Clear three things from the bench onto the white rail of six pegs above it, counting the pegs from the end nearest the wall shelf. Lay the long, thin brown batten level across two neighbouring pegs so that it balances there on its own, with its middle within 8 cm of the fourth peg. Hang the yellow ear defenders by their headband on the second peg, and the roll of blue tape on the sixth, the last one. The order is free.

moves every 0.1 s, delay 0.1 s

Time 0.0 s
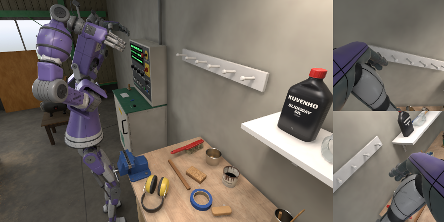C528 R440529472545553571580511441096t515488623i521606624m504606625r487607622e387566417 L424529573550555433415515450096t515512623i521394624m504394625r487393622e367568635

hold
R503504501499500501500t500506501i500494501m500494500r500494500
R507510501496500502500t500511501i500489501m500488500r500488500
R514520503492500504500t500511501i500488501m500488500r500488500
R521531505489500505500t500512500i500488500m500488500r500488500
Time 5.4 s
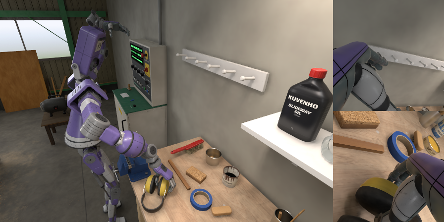C528 R496704419486598488596510475057t515511624i521582626m504583625r488583622e425605411 L424529573550555433415515450096t515512623i521394624m504394625r487393622e367568635

Rt501501500m500499500
R500500500t500505500i500496500m500495500r500495500
hold
Rt500505500i500495500m500495500r500495500
Rt500499500i500495500m500499500r500495500
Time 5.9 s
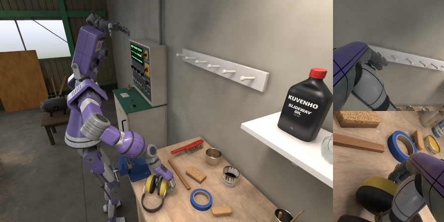C528 R496704419486598488596510475050t515514624i521579626m504579625r488579622e425605411 L424529573550555433415515450096t515512623i521394624m504394625r487393622e367568635

Rt500502500i500498500r500495500
Rt501508499i500496499m500498499
Rt501515498i500494499m500496499
Rt501515498i500493499
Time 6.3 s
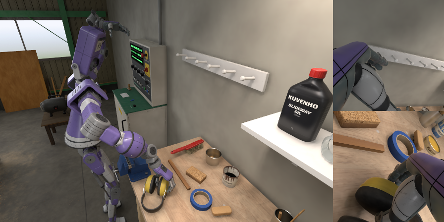C528 R496704419486598488596510475048t515515624i521578625m504578625r488574622e425605411 L424529573550555433415515450096t515512623i521394624m504394625r487393622e367568635

Rt501515498i500492499m500495499r500498500
Ri500491499m500494499
hold
Rr500498499
hold
R500495500
R500487500
R500473500
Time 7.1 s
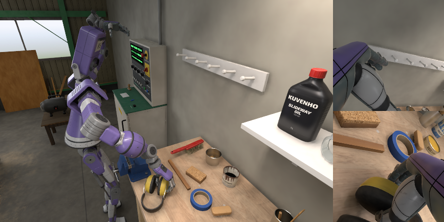C528 R496703419486598488596510475047t516516624i521577625m504577625r487573621e424604411 L424529573550555433415515450096t515512623i521394624m504394625r487393622e367568635

R500459500
R502452502499497499500
R505452504497495497500t499515498m500495499e483483496
R509457508496491495500
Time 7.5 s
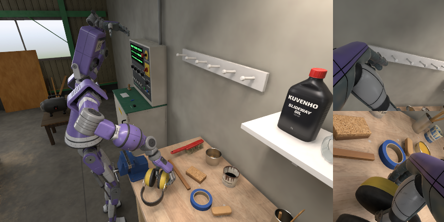C528 R496686420488598486597508477047t516515624i521577625m504577625r487573621e418595409 L423529573550555433415515450096t515512623i521394624m504394625r487393622e367568635

R512463510495488494500
R514467512493486493500
R515469513493485491500
R515471513493484491500
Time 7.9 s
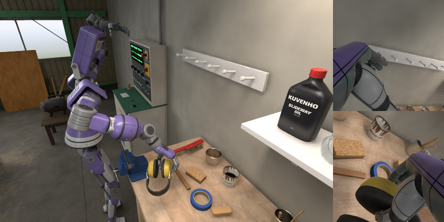C528 R502671424501597477600497494047t515516624i521577625m504577625r487573621e414592409 L424529573550555433415515450096t515512623i521394624m504394625r487393622e367568635

R515470514493484491500
R515471514493484491500
R515471513493484491500
R515471512492484491500
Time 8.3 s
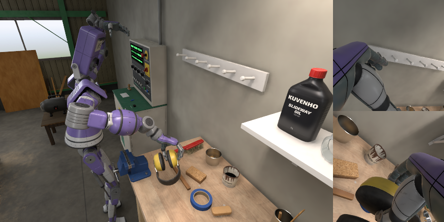C528 R509659429521593469597484519047t515515624i521577625m504577625r487573621e412590409 L424529573550555433415515450096t515512623i521394624m504394625r487393622e367568635

R515472512492485491500
R515472513493485490500
R515472513493484491500
R515472513492484490500
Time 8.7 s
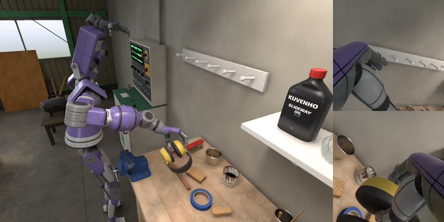C528 R517646434541585466587475542047t515515624i521577625m504577625r487573621e412588409 L424529573550555433415515450096t515512623i521394624m504394625r487393622e367568635

R514473512492485490500
R513473513493485490500
R512475513493486490500
R513476514492486489500
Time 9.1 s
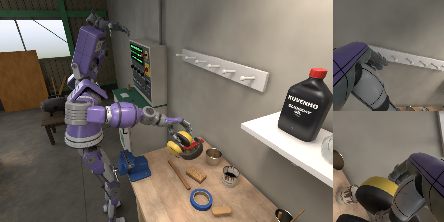C528 R523635439559574468571470563047t516515624i521577625m504577625r487572621e412587409 L424529573550555433415515450096t515512623i521394624m504394625r487393622e367568635

R513477514492486489500
R512477514492486489500t498516497i499492499
R510479514492487488500
R509480515492487488500
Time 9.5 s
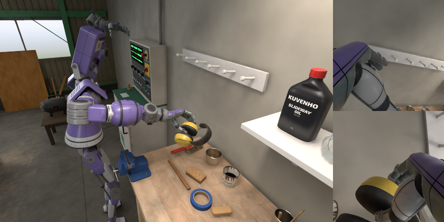C528 R529625445576560474552468579047t516516624i521577625m504577625r487572621e414588410 L424529573550555433415515450096t515512623i521394624m504394625r487393622e367568635

R509481515493488488500
R509481515492488487500
R508484516492488487500
R508484516492488486500
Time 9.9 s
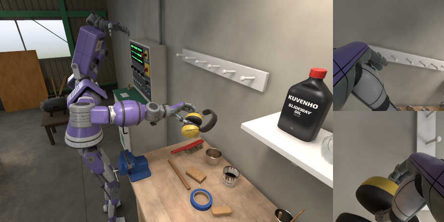C528 R534616452589542483531470590047t516516624i521577625m504577625r487572621e417592410 L424529573550555433415515450096t515512623i521394624m504394625r487393622e367568635

R507486517493489485500t497515498r500500501
R506487517493490484500
R504489518493491484500
R504491519494491484500r501498500
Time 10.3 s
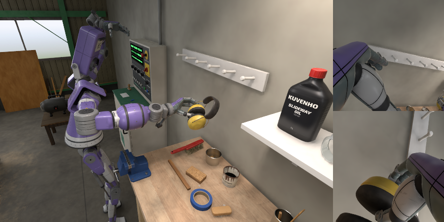C528 R537610460598520495510476597047t515516624i521577625m504577625r487573622e420601409 L424529573550555433415515450096t515512623i521394624m504394625r487393622e367568635

R504491520494491484500
R504490520493491484500
R503491519493491483500
R504491519494491483500
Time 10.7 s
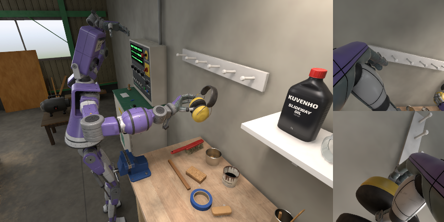C528 R539605468600497507493485599047t515516624i521577625m504577625r488572622e426607411 L424529573550555433415515450096t515512623i521394624m504394625r487393622e367568635

R507490519494492484500
R512489519494493487500
R519487520495494488500
R526485519497496491500
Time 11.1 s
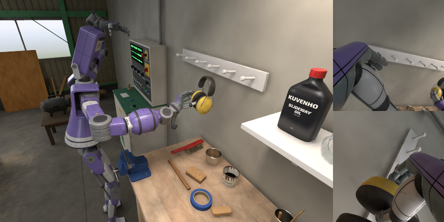C528 R542600477595478520479496598047t515516624i521577625m504577625r488572622e435608416 L424529573550555433415515450096t515512623i521394624m504394625r487393622e367568635

R531483519498497494500
R529484515
R522489510499500499500
R513493505
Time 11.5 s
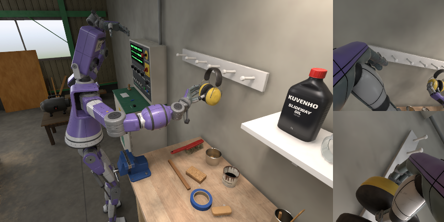C528 R554594484593471524475500597047t515516624i521577625m504577625r488572622e447609426 L424529573550555433415515450096t515512623i521394624m504394625r487393622e367568635

hold
hold
hold
R501500501
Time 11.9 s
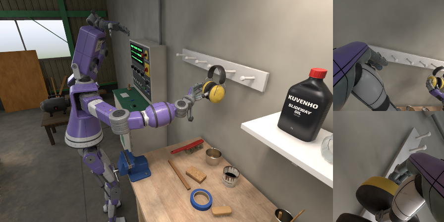C528 R556592485593471524475501597047t515516624i521577625m504577625r488572622e448608427 L424529573550555433415515450096t515512623i521394624m504394625r487393622e367568635

R504500502
R508500504
R515500506501500499500
R521500509
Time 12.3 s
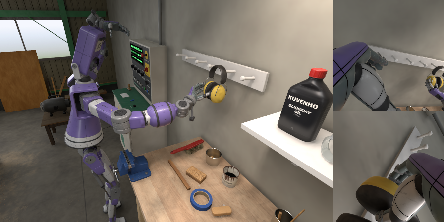C528 R560592486592470524475500597047t515516624i521577625m504577625r488572622e451609430 L423529573550555433415515450096t515512623i521394624m504394625r487393622e367568635

R525501511501501498500
R526500512
R525502511
R522502510501501499500
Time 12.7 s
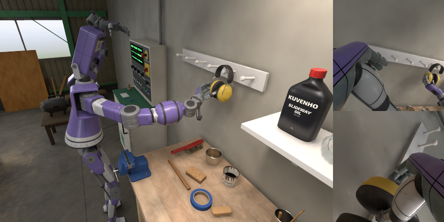C528 R571593491592468523476500597047t515516624i521577625m504577625r488573622e460609443 L424529573550555433415515450096t515512623i521394624m504394625r487393622e367568635

R515506506
R508509503500501499500t496515497i500492499m501495499r499498499
R502510500
R500510500
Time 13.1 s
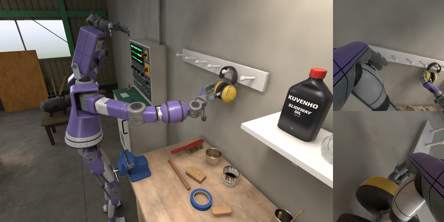C528 R575596492592467522477499597047t514516624i521577625m504578625r487572622e463611449 L424529573550555433415515450096t515512623i521394624m504394625r487393622e367568635

R500508500
R500505501t498511498i500494499m500496499r500499500
R500502501t499504500i500498500m500499500
Rt500499500i500501500m500501500r500501500
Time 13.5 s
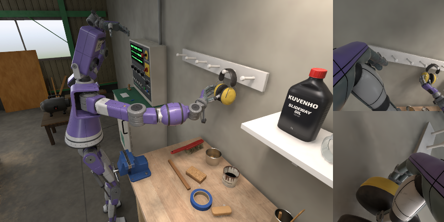C528 R575599492592467522477499597048t514515624i521578625m504578626r487573622e463612449 L424529573550555433415515450096t515512623i521394624m504394625r487393622e367568635

Rt500499500i500502500m500501500r500501500
Rt500499500i500502500m500502500r500502500
Rt500498500i500502500m500503500r500503500
Rt500497500i500503500m500503500r500503500
Ri500502500r500504500
Rt500499500r500506500
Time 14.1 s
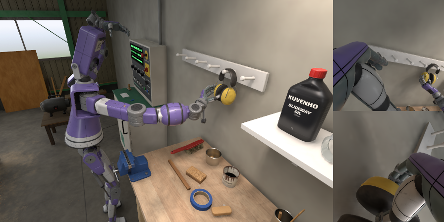C528 R575599492592467522477499597055t514512624i521581626m504582626r487576622e463612449 L424529573550555433415515450096t515512623i521394624m504394625r487393622e367568635

Rt501500500
hold
hold
R496501498r501501500
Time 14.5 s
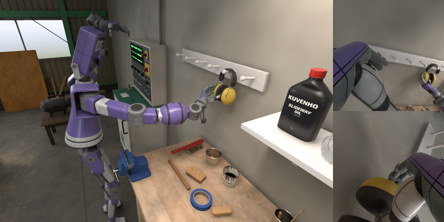C528 R575599492592467522477499597056t515511624i521582626m504582626r487582622e463612449 L424529573550555433415515450096t515512623i521394624m504394625r487393622e367568635

R491503496
R482506493
R475507490
R466510486
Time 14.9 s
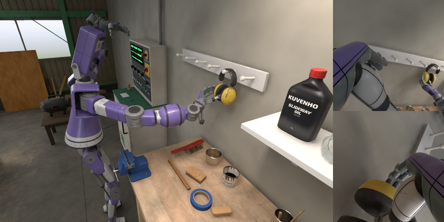C528 R570601490592467522477499597056t515511624i521582626m504582626r488582622e457614439 L424529573550555433415515450096t515512623i521394624m504394625r487393622e367568635

R461513484500499501500t500503500i500497500m500497500r500497500
R462517483501501504500t500509500i500492500m500491500r500492500
R469519483502503507500t500512500i500488500m500488500r500488500
R478522485503504512500t500504500i500498500m500499500r500494500
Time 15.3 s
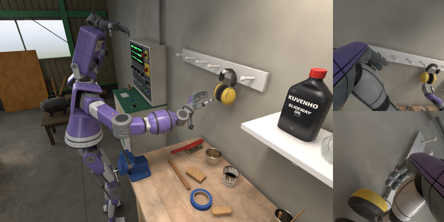C528 R555607484594471520479497598045t515516624i521577626m504577626r488577622e444615424 L423529573550555433415515450096t515512623i521394624m504394625r487393622e367568635

R486523486504505516500t500508499i500496499m500498499r500495500
R490524487504507518500t500501500i500497500m500497500
R491524487504507518500t500503500
R492524487504507518500t500502500i500498500m500499500
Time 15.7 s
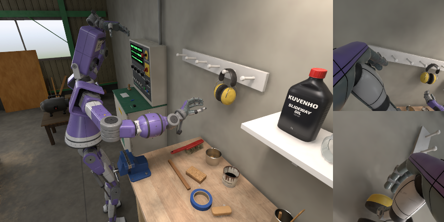C528 R549617477599492510489488599033t515523624i521571625m504572625r488571622e436612418 L424529573550555433415515450096t515512623i521394624m504394625r487393622e367568635

R492525486505507518500t501509499i500495499m500498499
R491525486505508518500t500499500i500499500m500499500
R491524486504508518500t500503499i500497499m500497499
R492524488504507518500t499496501i500502501m500500501
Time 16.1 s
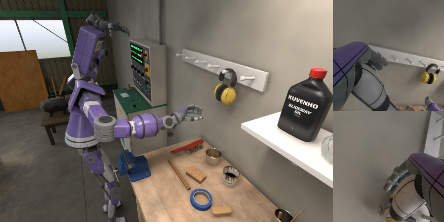C528 R545629471598518500504480598027t515527624i521567625m504569625r488570622e432609415 L424529573550555433415515450096t515512623i521394624m504394625r487393622e367568635

R492524488505507518500
R492524488505507518500
R491523488505508518500
R491522490505508517500
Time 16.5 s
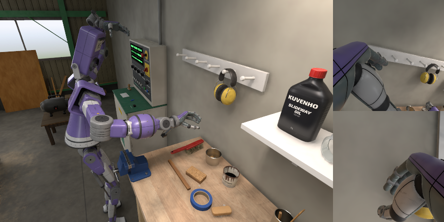C528 R542640466590543492520476595030t515524625i521569626m504570626r488570622e430608413 L424529573550555433415515450096t515512623i521394624m504394625r487393622e367568635

R491522490505509517500
R491522490506509517500
R490522491507509516500
R490521492506509516500
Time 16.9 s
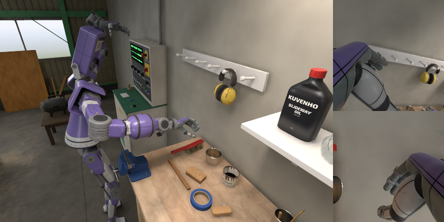C528 R537650461575564486538475589030t515524625i521569626m504570626r488570622e429607413 L424529573550555433415515450096t515512623i521394624m504394625r487393622e367568635

R490521493506509516500
R489521494507510516500
R489521494507510515500
R489520495507510515500
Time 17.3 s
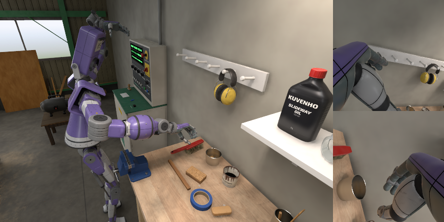C528 R532660458556581484555477580030t515524625i521569626m504570626r488570622e429607413 L424529573550555433415515450096t515512623i521394624m504394625r487393622e367568635

R488519496508511515500
R487519497508512514500
R487518497508512514500
R487519497508511514500
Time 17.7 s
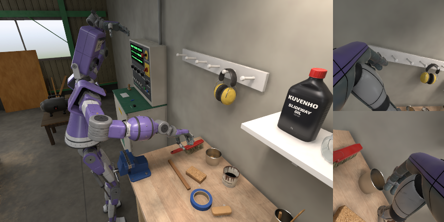C528 R526668457536592487571482568030t515524625i521569626m504570626r488570622e429608413 L424529573550555433415515450096t515512623i521394624m504394625r487393622e367568635

R487519498508511514500
R487520498507512514500
R487522498507511513500
R489527498506509511500
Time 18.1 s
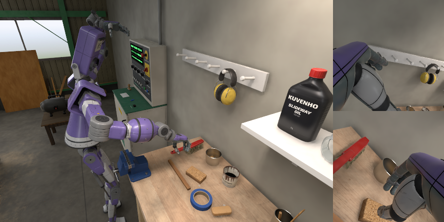C528 R519677456514599494585491553030t515524625i521569626m504570626r488570622e430609414 L424529573550555433415515450096t515512623i521394624m504394625r487393622e367568635

R491531498505508509500
R494537498504506507500
R496540499502504504500
R498533500501501502500
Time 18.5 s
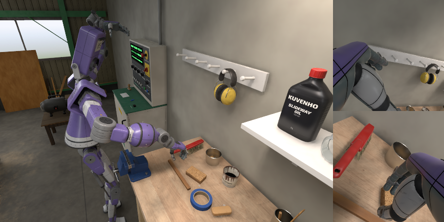C528 R516691456502600500590498543030t515524625i521569626m504570626r488570622e433613416 L423529573550555433415515450096t515512623i521394624m504394625r487393622e367568635

R499522500
R500512499
hold
hold
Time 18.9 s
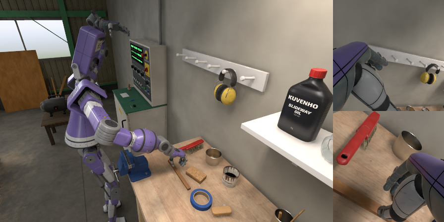C528 R515699455501600501590499543030t515524625i521569626m504570626r488570622e434616417 L423529573550555433415515450096t515512623i521394624m504394625r487393622e367568635

hold
R500504500
R500509500
R499518500500501500500
R499524500
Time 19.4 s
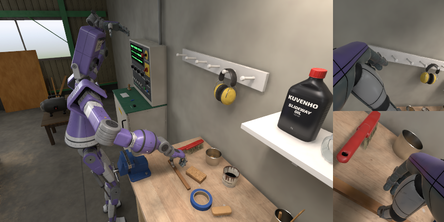C528 R515702455501600500590499543030t515524625i521569626m504570626r488570622e435617417 L423529573550555433415515450096t515512623i521394624m504394625r487393622e367568635

R500525500
R501520500
R500514500
R500507500
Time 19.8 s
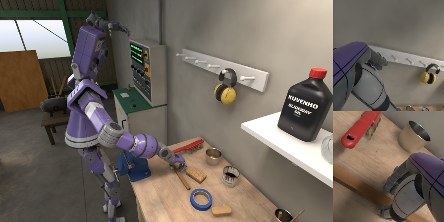C528 R515712456501600501591499542030t515524625i521569626m504570626r488570622e437622420 L424529573550555433415515450096t515512623i521394624m504394625r487393622e367568635

R500504500
hold
hold
Rt500504500i500495500m500496500r500497500
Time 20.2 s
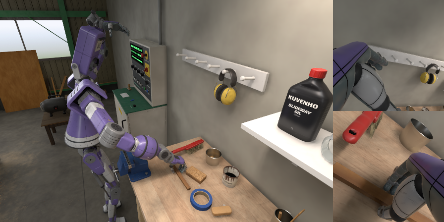C528 R515713456501600500591499542031t515524625i521569626m504570626r488570622e438622420 L423529573550555433415515450096t515512623i521394624m504394625r487393622e367568635

Rt500506500i500493500m500494500r500495500
Ri500493499m500494499r500495500
Rt500507499i500493499m500494499r500495500
Rt500507499i500494499m500494499r500495500
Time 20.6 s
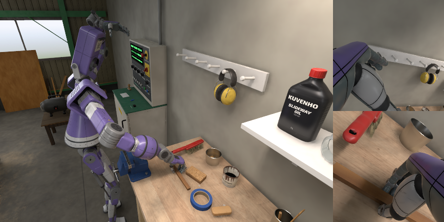C528 R515712455501600500591499542021t515527625i521561625m504563625r488565622e438622420 L423529573550555433415515450096t515512623i521394624m504394625r487393622e367568635

Ri500495500r500495500
Rt500501500i500501500m500495500r500494500
Rt501507498i500498499m500500499r500494500
Rt501514496i500495498m500499499r500498499
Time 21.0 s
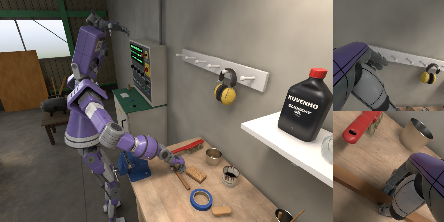C528 R515712456501600500591499542018t515527625i521560625m504559626r488559622e438622420 L423529573550555433415515450096t515512623i521394624m504394625r487393622e367568635

Rt502519494i499491497m500498498r500497499
Rm500497499r500496499
R500501500t501517495r500497499
Rr500496498
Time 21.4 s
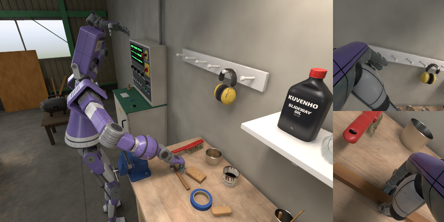C528 R515713456501600500591499542015t515529624i520559625m504560625r487559622e438622420 L423529573550555433415515450096t515512623i521394624m504394625r487393622e367568635

Rm500496498
hold
R499500499
R496498498
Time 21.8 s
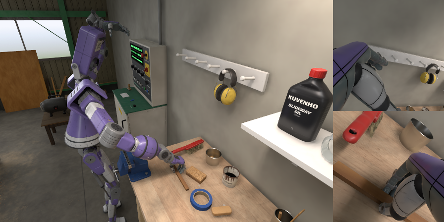C528 R515713455501600500591499542015t515529624i520559625m504559624r487558622e437622420 L423529573550555433415515450096t515512623i521394624m504394625r487393622e367568635

R492493496
R486485494i500491497m500497499r501498499
R482475492
R484461493
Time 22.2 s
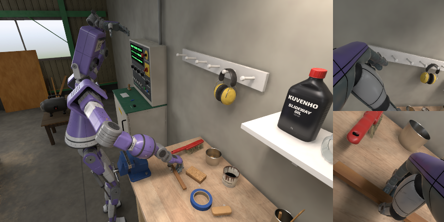C528 R510707453501600500591499542015t515529624i520559625m504559625r487558621e433616416 L424529573550555433415515450096t515512623i521394624m504394625r487393622e367568635

R490451496
R495445500
R497444504501499499500t499516496r500498499
R500448514502498498500
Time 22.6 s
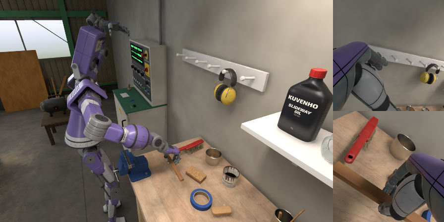C528 R507685453502600501591498542015t515529624i521559625m504559625r488559621e425604411 L424529573550555433415515450096t515512623i521394624m504394625r487393622e367568635

R504453524503498496500
R508455532504497495500
R510456535504497495500
R510458536504497494500
